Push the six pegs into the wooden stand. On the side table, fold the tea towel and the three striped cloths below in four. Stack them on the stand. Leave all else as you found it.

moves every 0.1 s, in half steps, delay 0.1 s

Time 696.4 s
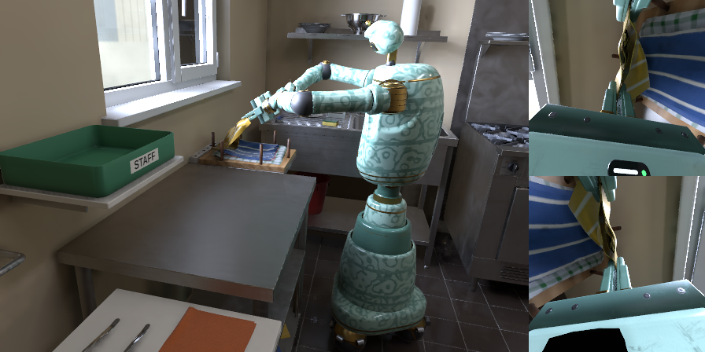C520 R486587705414551506449414504003e579536753 L479589681422551535546586479004e537554590

R511506497 L511506497
R504500498
hold
hold
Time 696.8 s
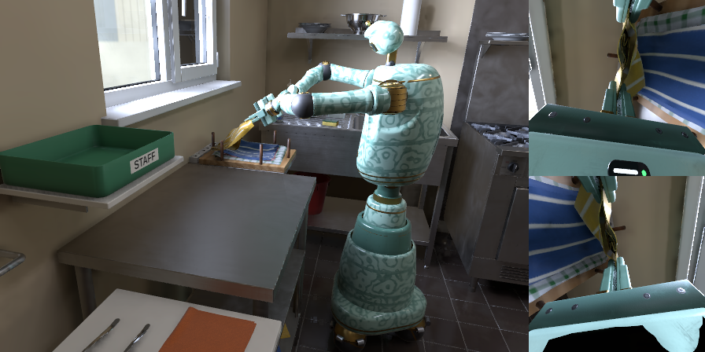C520 R489589704415551506449414504003e579537754 L482591680422551535547586479004e537555589

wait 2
R510506498 L508506497
R518512495 L520512494
R527520492 L528520491500500497500
R534526491500500497500 L532526489
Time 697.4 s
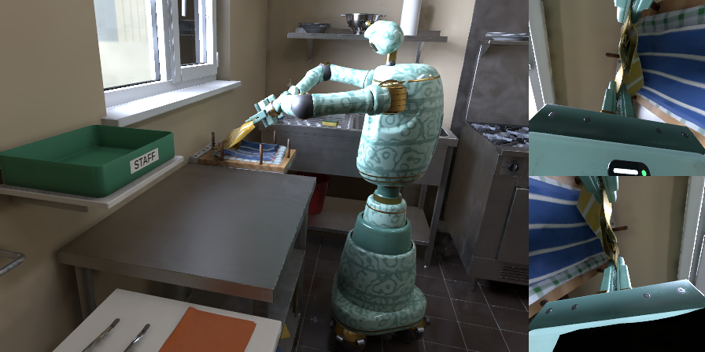C520 R491590704415552506449414504003e579538754 L484592679422551535547586479004e537556589

R537530491 L534530491499500499500
R535532489 L532528489499500499500
R535532489 L532530489
R532532489e499514499 L531530491
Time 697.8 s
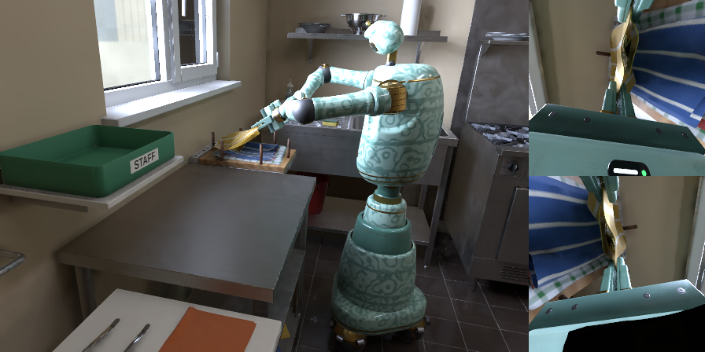C520 R498597701415552506448415504003e579541756 L490599677422553535548585478004e538560586

R532534489 L530532492
R532534489 L528532491
R531534491 L528534491
R527536492 L525532491
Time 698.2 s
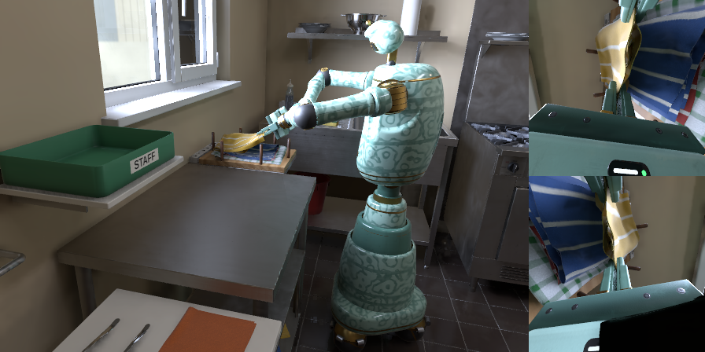C520 R505604699415552506448415504003e579546756 L497606675423553535548585478004e539564584

R524534492 L522530494
R521528492 L518528495e503512500
R515522495 L513522495
R511516497 L510514496
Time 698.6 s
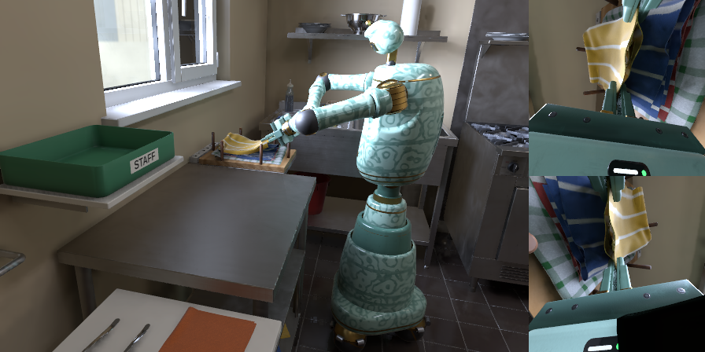C520 R510611697415552506448415504003e579552755 L502612674423553535548585479004e540569583

R506510497 L507508498499500499500
hold
hold
hold
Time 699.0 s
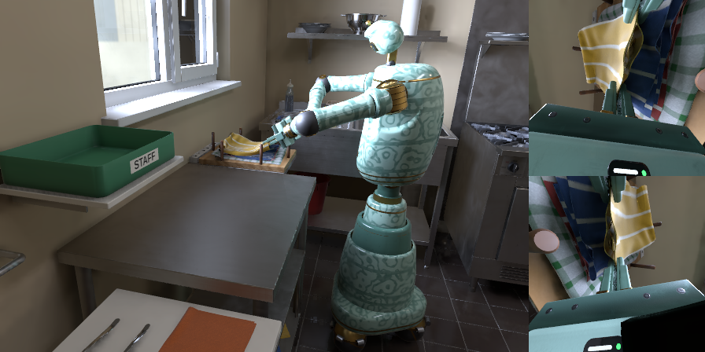C520 R511614697415552506448415504003e579554755 L503615673423553535548585478004e541570583

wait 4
R501500501 L501504499
R503502500500500500510 L503508497500500500510
R503506497500500500509 L503512497500500500507
R503506497500500500509 L503512497500500500510
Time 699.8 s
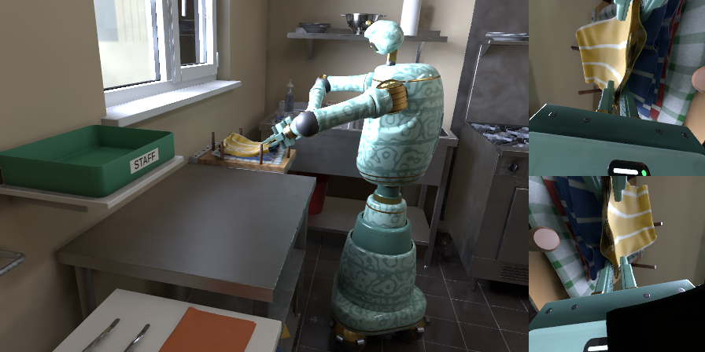C520 R511614697415552506448415504013e579554755 L503616673423553535549585478013e541570583

R504504498 L504510498
L503506500
hold
hold
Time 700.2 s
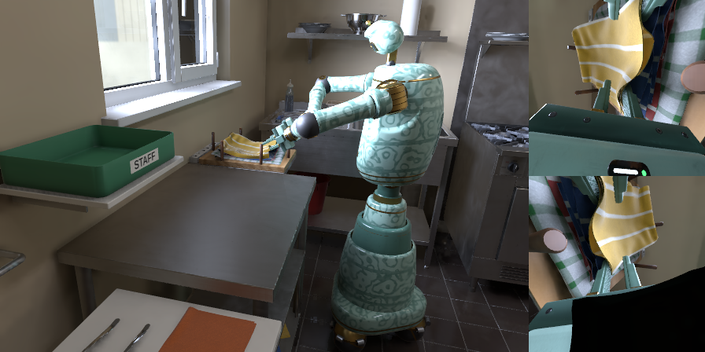C520 R512615697415552506448415504022e579555755 L503618673423553535549585478022e541572583

R500500500 L501500499
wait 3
R517498497e499494499 L514498497
R534498494 L531498491
R548494490 L548494485
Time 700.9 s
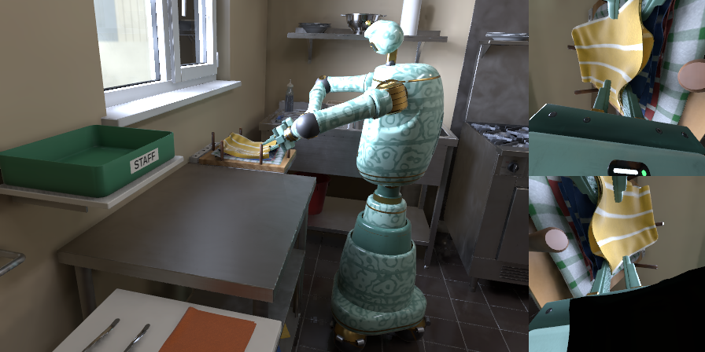C520 R513615697415553506448415504022e579554755 L504618672423553535549585478022e541572583

R556490490 L555490483
R559486490 L556486482e505508489
R559484490501500499503 L558480480499500501503
R556480490e501502501 L556474482
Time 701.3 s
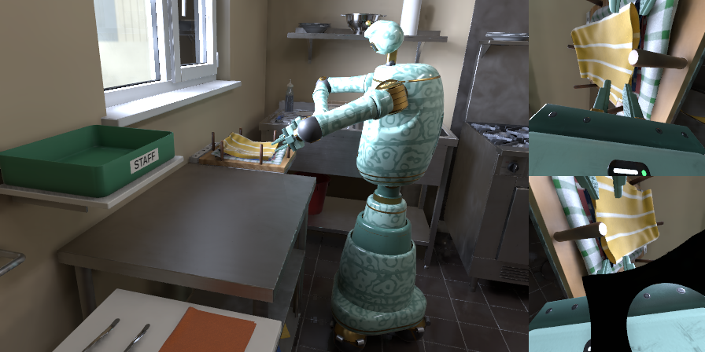C520 R524614694415553506448415504022e580556757 L516616669423553535549585478022e543574580

R555476489500502500505e500504500 L555472483501500501505
R555474489500502503500e499508499 L555470483
R554474490500500503503e500512494 L553470485500500503503
R548476490e498512496 L546472486
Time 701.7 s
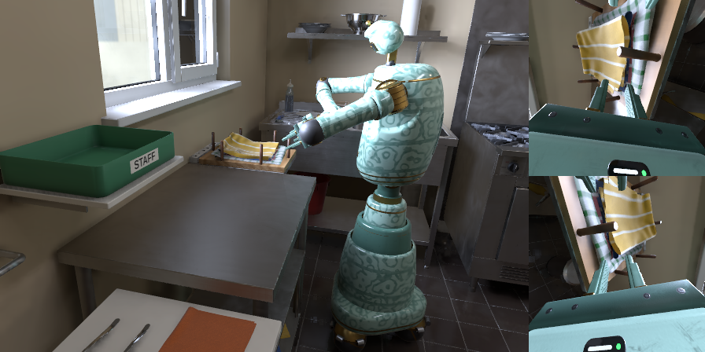C520 R537609692415553506448415504030e581557757 L528610665423552536548585479030e544577578

R541478492e498512493 L541474489
R531482494e498512493 L531480491
R524486495e498510496 L522484494
R513492498500500503500e498506493 L511490497
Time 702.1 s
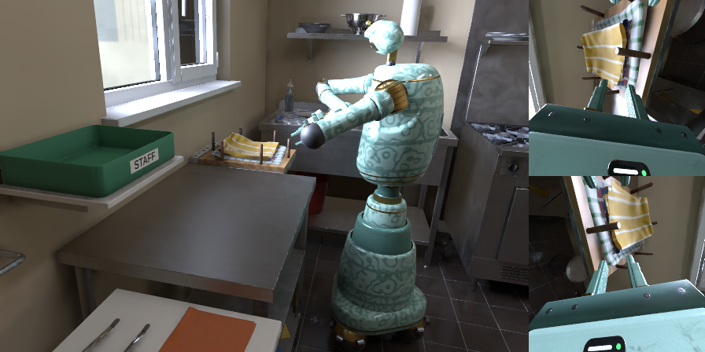C520 R546604690415552506448415504033e580559756 L537605662422552536547586478033e546580578

R503496500 L504498498500500500503
L500500500
hold
hold
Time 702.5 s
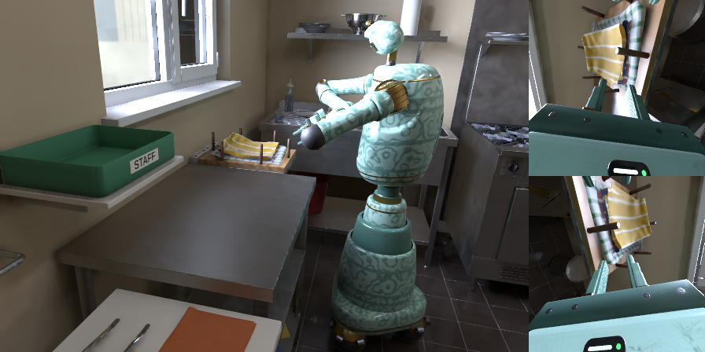C520 R547603690414551506449414504033e580560756 L538604662422552536547586479036e546581579

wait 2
R501500499500500500540 L501500501500500500540
R501500499500500500540 L501500501500500500540
R500498500500500500540 L501500499500500500540
R500498500500500500524 L501498499500500500518
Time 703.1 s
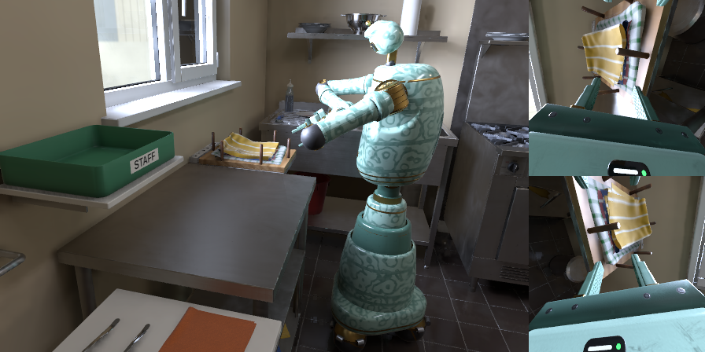C520 R547603690414551506449414504066e580560756 L538604662422552536547586479072e546581579

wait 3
L500500500
hold
hold
B499500500
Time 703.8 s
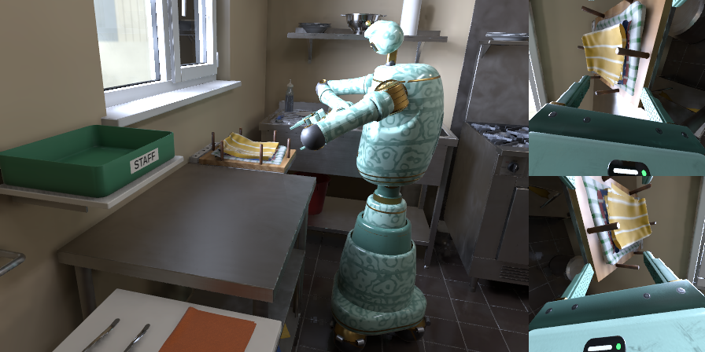C520 R547603690414551506449414504090e580560756 L538604662422552536547586479090e546581579

B492500500
B480500500
B467500500
B455500500
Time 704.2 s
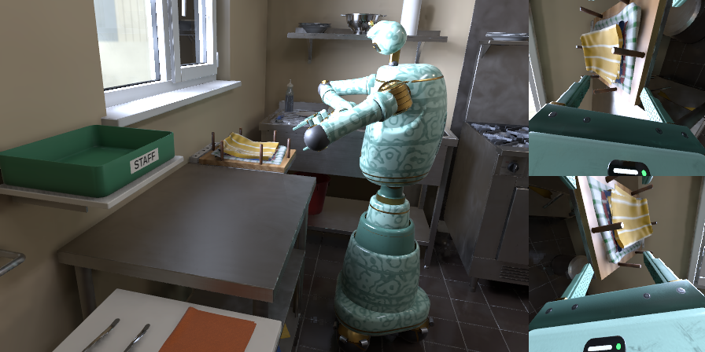C520 R550604689415552506449414504090e584560755 L541604661422552535548585478090e550581578

B446500500
B442500500
B441500500
B445500501
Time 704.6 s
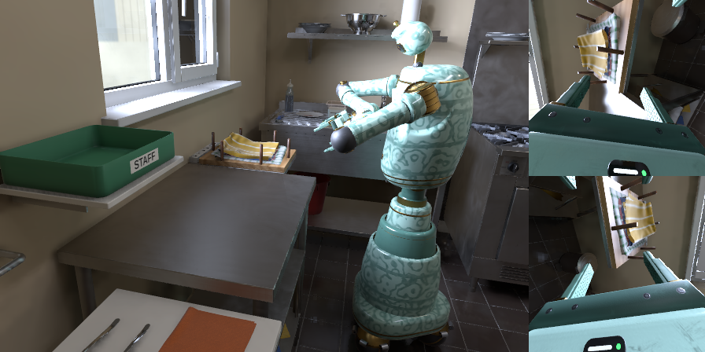C520 R576603683414551506449414504090e606560749 L566604654422552536547586479090e571581572

B451500501
B462500500
B475500500
R496502502 L496502502500500500500 B488500500
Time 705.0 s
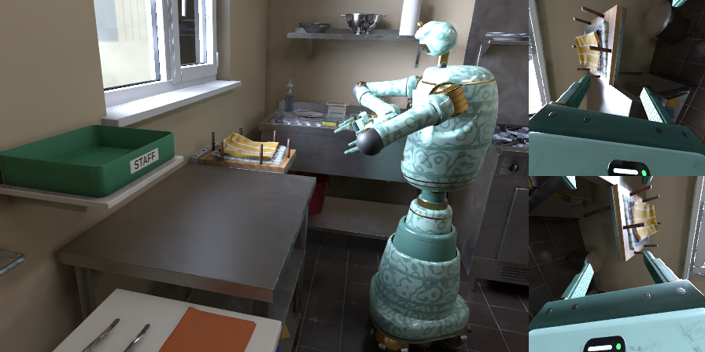C520 R595603677414551506449414504090e626560744 L585604649422552535547586479090e592581567

hold
hold
hold
hold
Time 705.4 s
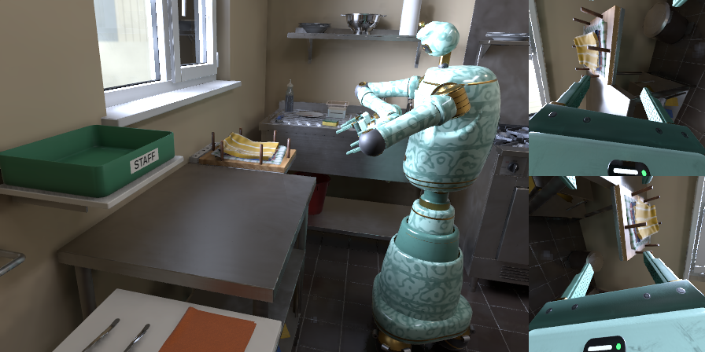C520 R596603677414551506449414504090e629560743 L586604649422552535547586479090e595581566

hold
hold
hold
hold
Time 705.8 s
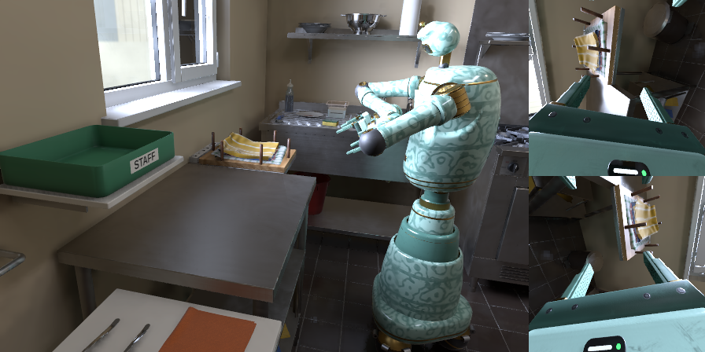C520 R596603677414551506449414504090e629560743 L586604649422552535547586479090e595581566

hold
hold
hold
hold
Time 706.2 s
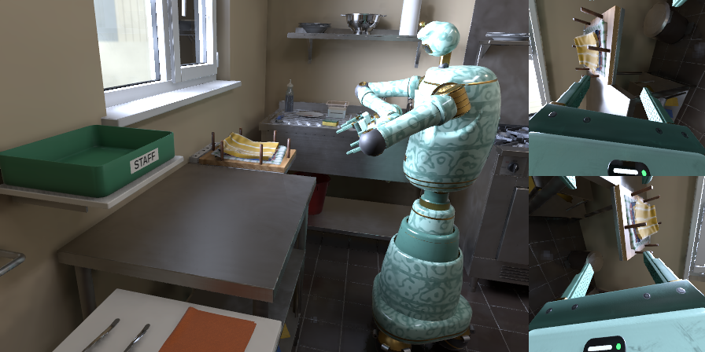C520 R596603677414551506449414504090e629560743 L586604649422552535547586479090e595581566

hold
hold
hold
hold
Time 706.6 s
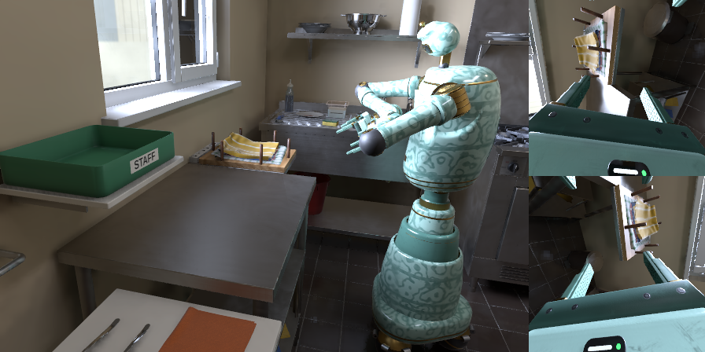C520 R596603677414551506449414504090e629560743 L586604649422552535547586479090e595581566

done
